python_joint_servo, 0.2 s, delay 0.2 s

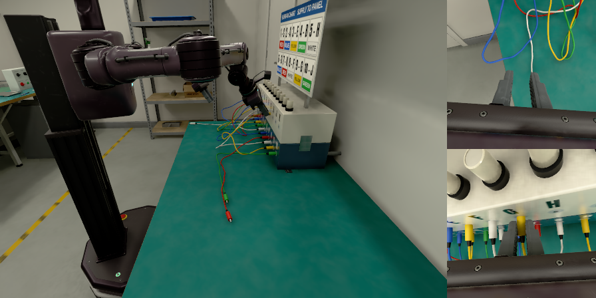R joints 96 42 -95 98 -62 -26 165, 643 -151 170, 63 4 -77, -31 -90 -31, 11. L joints 88 78 -91 116 -53 -1 89, 520 255 139, 45 -35 -82, -62 -79 0, 23. Torso joints 637. Base. Camera 189 -916 449, 29 84 -46, 94 -34 -2
right.servo_j([1.671, 0.727, -1.660, 1.702, -1.083, -0.459, 2.885])
right.gripper.move(0.011)
left.servo_j([1.535, 1.368, -1.580, 2.028, -0.918, -0.022, 1.548])
left.gripper.move(0.023)
torso.move(0.637)
base.move(0.000, 0.000, 0.000)

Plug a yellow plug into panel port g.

right.servo_j([1.671, 0.726, -1.660, 1.705, -1.087, -0.457, 2.887])
right.gripper.move(0.026)
left.servo_j([1.534, 1.366, -1.581, 2.025, -0.918, -0.022, 1.547])
